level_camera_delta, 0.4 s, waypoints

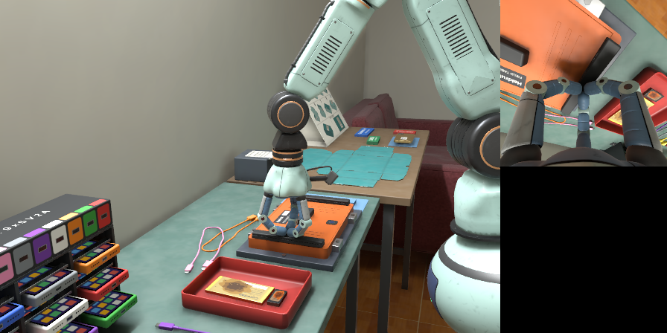R 66 393 904, 0 100 0, -38 0 -92, 5, tips 0 -12 133, 9 5 133, -9 5 132. Base. Camera 445, -1 26 96, 100 3 0

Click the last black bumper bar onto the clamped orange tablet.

R500506500500500500495t500507500i494497499m505498500 B500500500
